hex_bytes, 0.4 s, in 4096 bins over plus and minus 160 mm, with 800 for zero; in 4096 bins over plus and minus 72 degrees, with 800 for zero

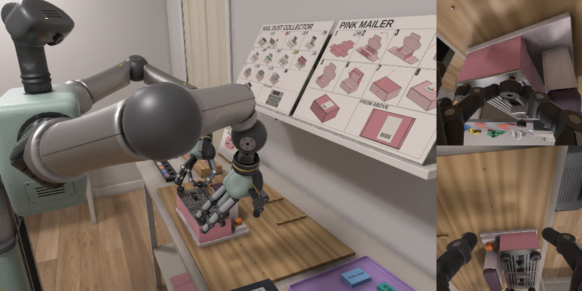R 35 441 740, -9 97 23, -93 0 -37, 75, tips 0 -47 145, 23 102 129, 0 46 147, -23 102 129. L -86 504 1083, -12 84 -53, 99 5 -14, 20, tips 0 20 145, 23 -77 146, 0 -17 146, -23 -77 145. Base. Camera 614, -1 32 95, 100 4 0

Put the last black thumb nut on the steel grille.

7AA7F982F7DE80D77666280080080080080080080080080080080080080F801813800800800F6F8008008008008008008007F28048007F4801800800800
